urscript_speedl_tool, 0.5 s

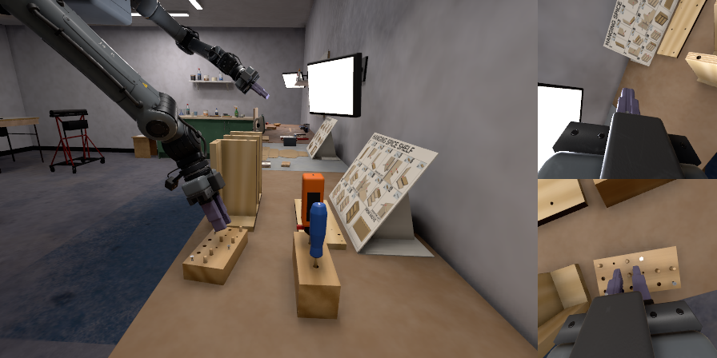R -107 278 571, 42 90 -8, -19 0 -98, 20. L -14 -27 1117, 77 58 -28, -63 76 -17, 0. Base. Camera 1227, 1 28 96, 100 -2 0

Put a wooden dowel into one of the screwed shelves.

speedl(in_tool([-0.001, -0.002, 0.003, -0.01, -0.01, 0.01]), a=5) # right
rq_move(200) # right
speedl(in_tool([0.000, 0.000, 0.000, 0.00, 0.00, 0.00]), a=5) # left
rq_move(254) # left
set_base([0.000, 0.000, 0.000])
